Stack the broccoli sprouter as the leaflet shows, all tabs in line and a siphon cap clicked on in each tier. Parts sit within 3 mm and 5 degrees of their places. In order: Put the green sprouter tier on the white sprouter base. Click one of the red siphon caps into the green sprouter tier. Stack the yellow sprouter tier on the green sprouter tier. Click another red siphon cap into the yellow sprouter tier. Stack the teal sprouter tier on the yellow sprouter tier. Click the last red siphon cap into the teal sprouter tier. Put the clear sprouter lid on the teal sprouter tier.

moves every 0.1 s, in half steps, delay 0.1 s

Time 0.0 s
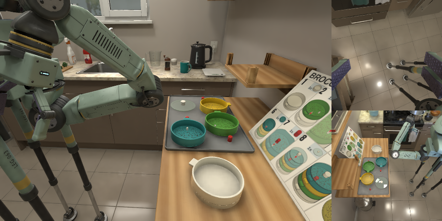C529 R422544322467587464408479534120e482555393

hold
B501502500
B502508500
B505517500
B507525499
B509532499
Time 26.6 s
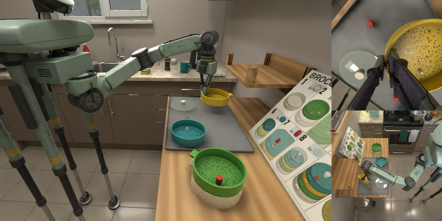C529 R545579454500600500571500430007e465545485

R471492414501456498500e499480491
R468490398498448499500e504470482
R467488389497444501500e513470475
R469488388497442501500e519472469
R474488387498442499500e522470461
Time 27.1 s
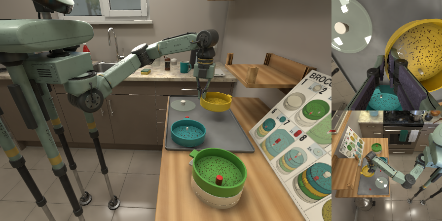C529 R538577430500600501594500466007e466540481

R477488384498442499500e525466452
R479486385498442499500
R483486384498442499500e541486442
R487486387498442499500e547496438
R491486387498442499500e551506433
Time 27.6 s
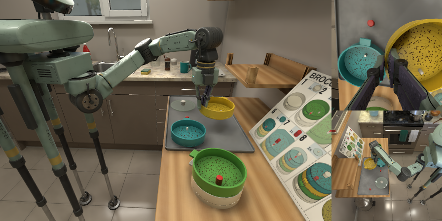C529 R532574400501600501598499518007e473532469

R493486387500442500500e545498425
R496488391501444498500e537488420
R499486389501442498500e539498414
R500486392499442497500
R505488396498442499500
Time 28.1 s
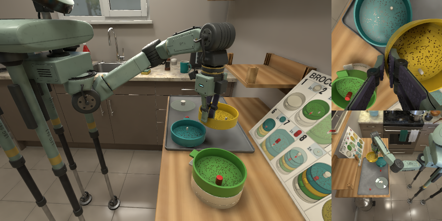C529 R530570371500600501576499565007e485532448

R508488399499442497500
R509488401501442498500e508486403
R509490401501442498500e503486399
R511492408499444497500e500492403
R512492407499442497500e497498399
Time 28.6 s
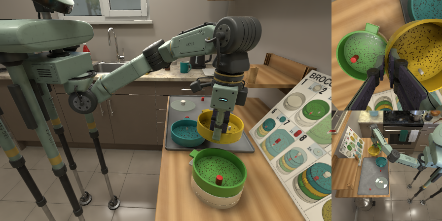C529 R532567345499600502534499594007e489529422

R511496408501444498500e492506396
R510500406501446498500e488512390
R502510410501460498500e484518399
R496520422499478497500e488518419
R495528454499492497500
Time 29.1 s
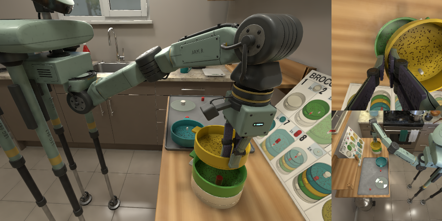C529 R533568321499600502491498600007e486532394

R498530480
R501528498
R499522502
R499514502
R500506500
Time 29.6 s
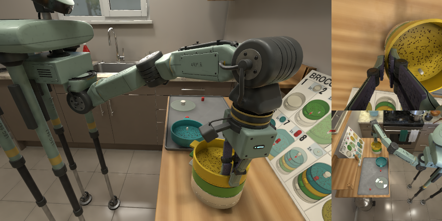C529 R532575317500600501489499599007e487535391

hold
hold
R500500500500500500515
R499498502500500500519
hold
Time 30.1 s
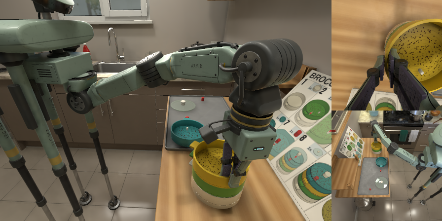C529 R532575317500600501489499599008e487535391

hold
hold
R500496500
R500476500
R499452502
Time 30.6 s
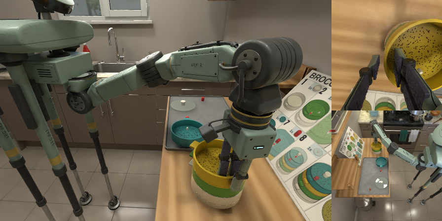C529 R532574317500600501489499599026e487535391

R498444512500502500500
R496452530500506500508
R493470561500516500500e506468568
R490484588500526500500e512470604
R486496599499534502500e516488618
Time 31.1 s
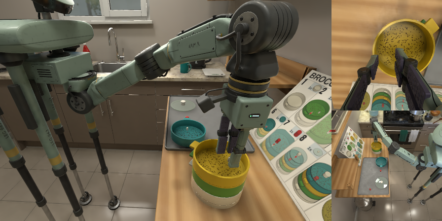C529 R531563326500600501497499600033e485530396

R486504601499538502500e518508617
R486510599501538503500e510512610
R488514600501540503500e501510606
R488518602501540503500
R488520600499540502500
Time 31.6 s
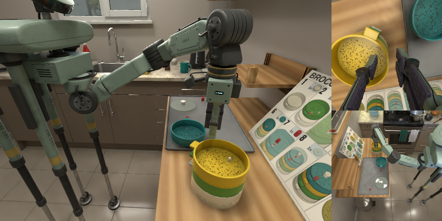C529 R528565352500600501531499595034e488529426

R486522599499540502500
R487522597501540503500e483522591
R487524597501540503500e478522588
R486526599499540502500e471522589
R487528597499540502500e464520585
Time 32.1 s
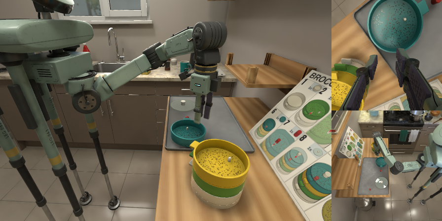C529 R525571377500600500562499578034e485535451

R489530598502540501500e463524580
R488532595502540501500e465534577
R488532595499540502500e463540574
R488534595499538502500e454530571
R489534587500536500500e451522561
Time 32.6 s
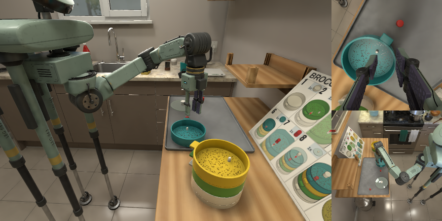C529 R522579402500600500586500551034e475543473

R489530573502532501500e453508549
R492524554502524501500e460498535
R496512528502512501500e474490519
Re490492505
R500500500500500500500
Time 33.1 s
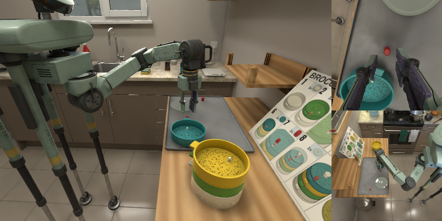C529 R520585417500600500595500532034e465545485

hold
R500502500
R501516503
R501532503
R499538502
R500536500
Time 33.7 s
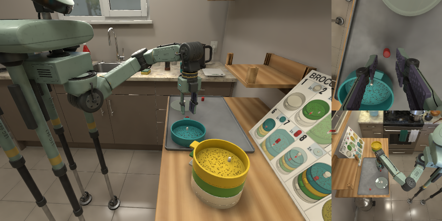C529 R520588417500600500595500533034e465546485

R500528500
R500522500500500500466
R500512500
R500506500
hold
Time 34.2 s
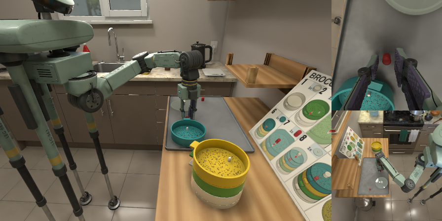C529 R520595417500600500594500533026e465550487

hold
hold
R500498500
R500486500e499486496
R500472500e498480495
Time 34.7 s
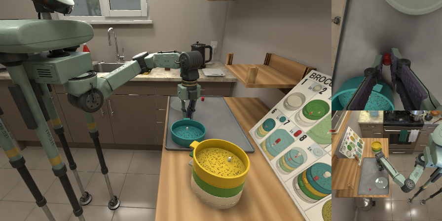C529 R520595417500600500595500533013e465550487

R500456500e498476493
R500450500e499476491
R500450500e499476491
R500458500e501480490
R500474500
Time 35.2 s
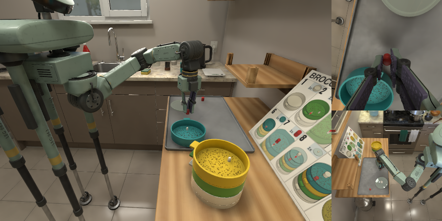C529 R520584417500600500595500533013e464544485

hold
hold
hold
R507490473500518500500
R513480445500536500500
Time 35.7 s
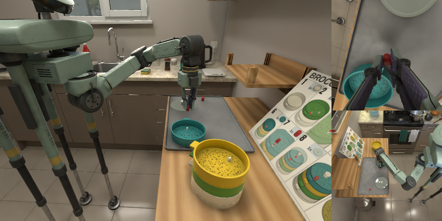C529 R520581417500600500595500532013e464543484

R519470416500554500500e557488440
R521464404500564500500e559484428
R523460393500572500500e565486412
R524462390501572498500e562492407
R523466392499570497500e555492405
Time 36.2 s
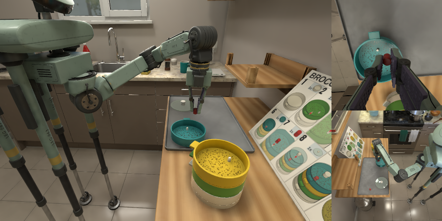C529 R525572393499600500598501478013e478540468

R523468392498572499500e548492398
R525472392500570500500e541494396
R526476388501572498500e537494388
R525482388499570497500e529496387
R525486388499572497500e520498384
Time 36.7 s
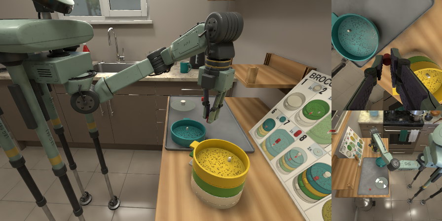C529 R531564365499600501565501424013e490538440

R526494388499570497500e511500383
R525500392499566497500e504502385
R521504410499556497500e498504402
R515508433499542497500e496506427
R510506465499524497500e496502463
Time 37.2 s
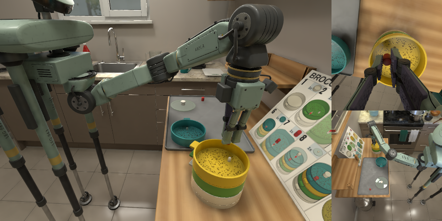C529 R537564338499600500514501401013e493538410

hold
R502500501
hold
R500504500
R504520501
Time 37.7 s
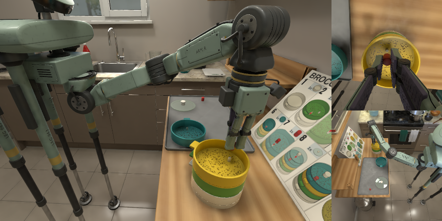C529 R537564335500600500507500400013e492539405

R506536502
R504540499
R503534499
R500526500
R499526502
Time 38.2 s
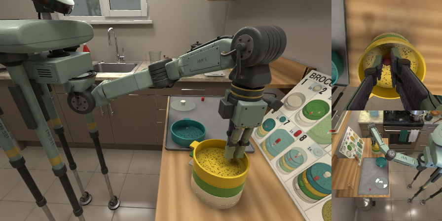C529 R538572335500600500507500400013e494543407

R500526500
R500522500
R500518500
R502516501
R502504501e498494499
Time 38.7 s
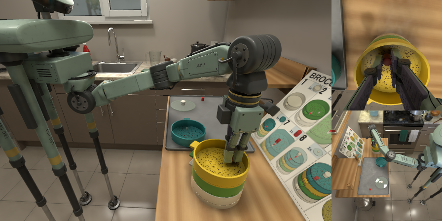C529 R538575336501600499507499400013e495545409

R500494500
R500492500
R500492500
hold
hold
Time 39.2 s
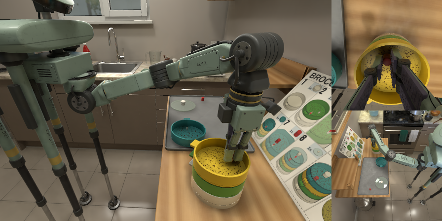C529 R538574336500600500507500400013e495544408

hold
hold
R500498500
R500496500
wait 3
R499504497
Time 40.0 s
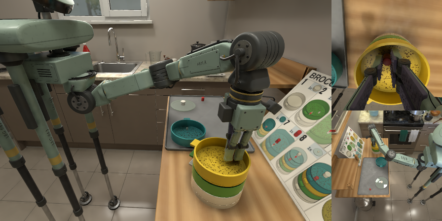C529 R538574336500600500507500400013e494544408

R499508497500500500513
hold
hold
hold
R500496500
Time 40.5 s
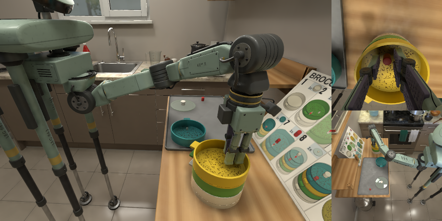C529 R538575335500600500507500400026e495544408

R500476500
R499454504
R495446521495506496500
R494458542491512490500
R492474559486518485500e500492602
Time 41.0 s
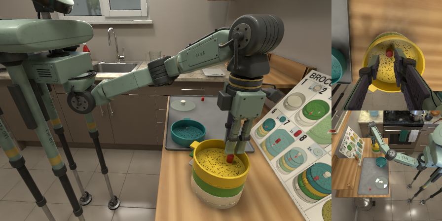C529 R537566338502600498504498400026e494541408

R490490564483524481500e497504622
R487500567482526479500
R488506570483526477500
R488510570483526475500
R488512570485526476500e474544616
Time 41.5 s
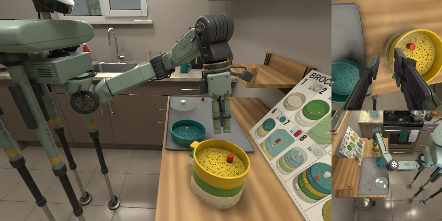C529 R535565355519596481481485403026e493544439

R489514568485526476500e468550610
R489518568486526474500e464560604
R489520568487526472500e456568601
R488520566489524471500
R488522566489522471500
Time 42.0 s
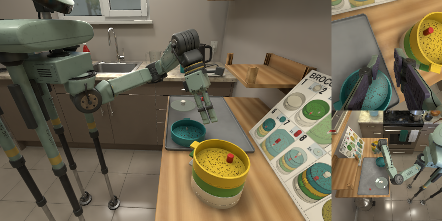C529 R532569373535586463455480413026e484558467

R489526566492522470500
R490526564492520470500
R488528564492520468500e425594563
R488530564492520468500e418598554
R490530560494518468500e415600542
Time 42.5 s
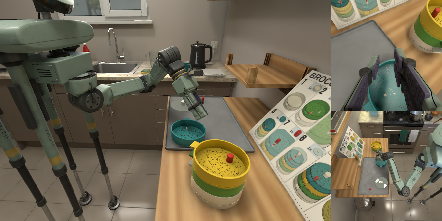C529 R529575390550569448435490424026e468581487

R491526550495514473500e424588529
R493518533497510480500e447564513
R496510518498504489500
R500504506
hold
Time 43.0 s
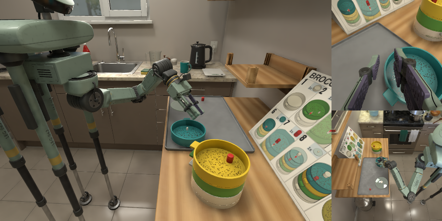C529 R527580399557557440428500431026e452601494

hold
hold
hold
R500502500
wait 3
R503518497
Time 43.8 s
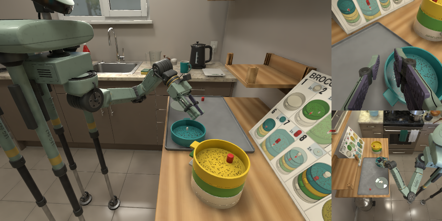C529 R528580399557557440428500431026e451601494

R509534493
R512544489
R510540489
R507532492
R506522496500500500473
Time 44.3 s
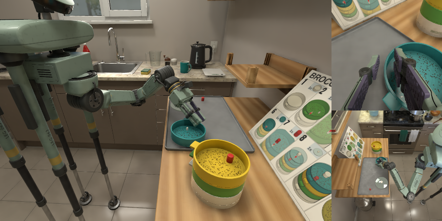C529 R530588397556557440428499431026e451607492

R503512497
R503506499
R500504500
hold
hold
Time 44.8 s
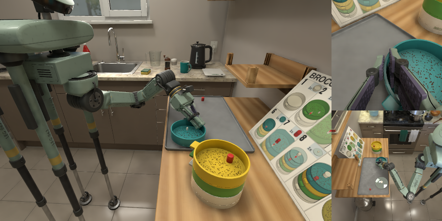C529 R530591397557557440428499431008e450609491

R500498500
R500488500
R500472500
R500456500
R499448497
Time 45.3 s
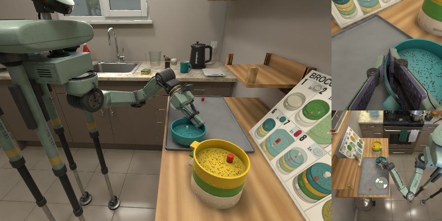C529 R530589397556557440428500431007e451607491

R501448498e519454507
R500458500500500500500
R499472502
hold
hold
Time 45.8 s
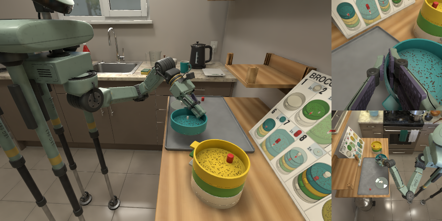C529 R530578396556557441428500431007e456598493

hold
R501482492500492500500
R500464483500482500500
R499448472500472500500
R501444462501466498500
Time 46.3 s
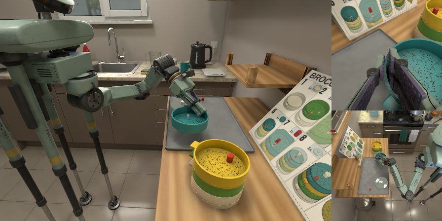C529 R530574395560557444432500427007e458593492

R499442453501464498500
R500446447500464500500
R502452441500462500500
R501460437500462500500
R501470430501464498500
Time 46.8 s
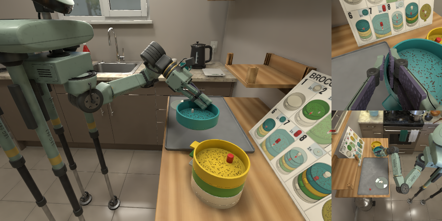C529 R530560383575557466458501409007e474568482

R500476428501464498500
R501484426500464500500
R500490422498462499500
R500504422501464498500
R500512422501466498500
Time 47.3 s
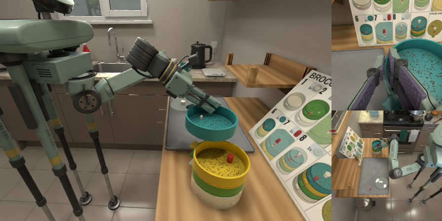C529 R530555364582557493491501400007e488546455

R502526433500476500500e520478401
R505536449498488499500
R504536470498496499500
R500530489
R498524499
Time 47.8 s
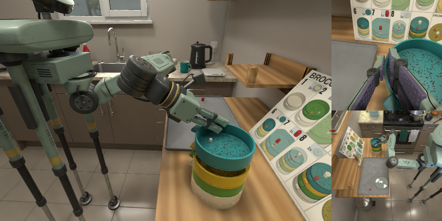C529 R531562349582556509510502401007e493541431

R499520502500500500500
R502514501
hold
hold
hold
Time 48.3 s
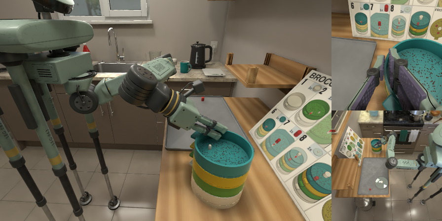C529 R531566348582556509510502400007e494543432

R500500500500500500515
R500498500500500500519
hold
hold
hold
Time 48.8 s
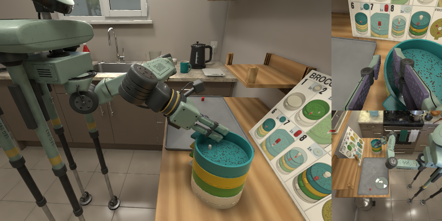C529 R531566348582556509510502400025e494543432

R500496500
R494476500
R489454502
R488444511
R490448528497498501508
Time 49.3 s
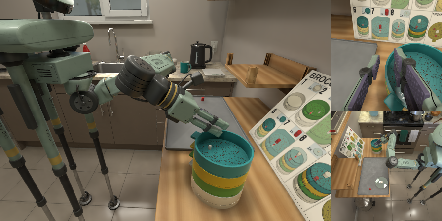C529 R530559349582556509510501400026e493541431

R500470559491494507500e478478558
R508490587487490512500e470484591
R514506606481486517500e470506604
R516518612478484522500e462514608
R519526610477482524500e462524601
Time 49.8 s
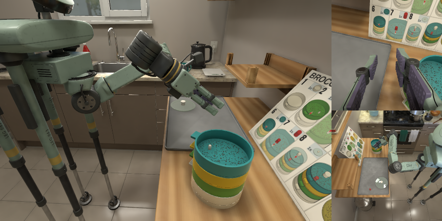C529 R531555368576565508518492402034e488538448

R520528613479480524500e455522597
R519530610479478524500e451516587
R520534613480476527500e453528579
R519534610481478525500e452524570
R518534606483478524500e448514562
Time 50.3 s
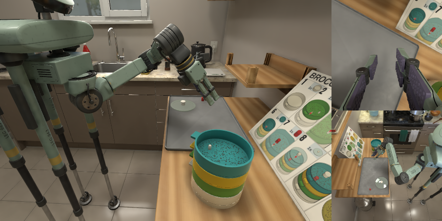C529 R536563397558582506538480410034e476544472

R519532610483476524500e454518554
R519534608483474524500e466530543
R521536609484474526500e466518537
R519536608487474525500e462498531
R519532610490474524500e471498522
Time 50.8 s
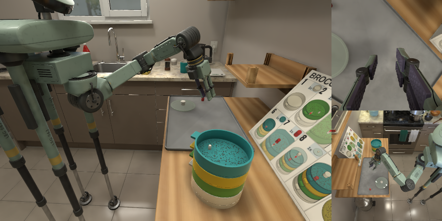C529 R542572426536593504562479424034e465549486

R517532608490474524500e486512514
R518532606491474525500e495510507
R517534608493472525500e493488502
R519530610493472525500e499484496
R517526603494474523500e512494489
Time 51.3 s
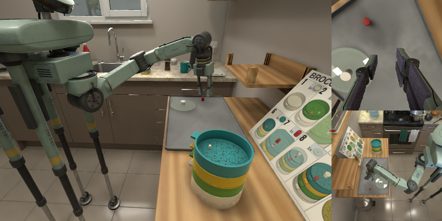C529 R547580454514599501582490443034e461550490

R514522586497478520500e520504486
R512514563499484515500e515500486
R505506535502492507500e513502492
Re503500499
R500502500
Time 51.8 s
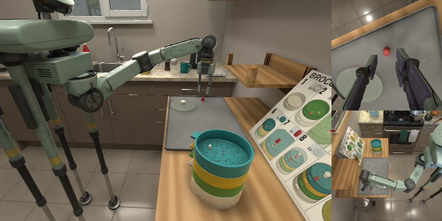C529 R549584471500600499590500456034e464549487

hold
R500502500500500500500
R500516500
R500530500
R500538500
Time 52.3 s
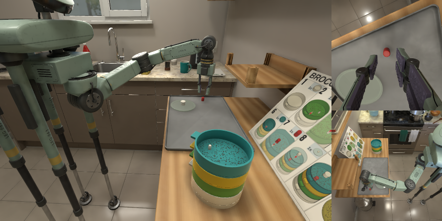C529 R549587471500600500590500456034e464550487

R500536500
R500530500
R500522500500500500466
R500512500
R500506500
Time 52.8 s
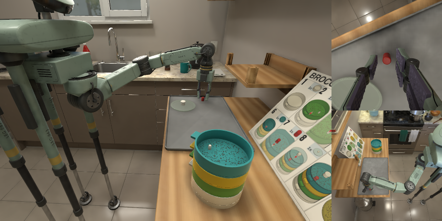C529 R549594471500600500590500456033e464555489

hold
hold
hold
R500498500
R500486500e501486496
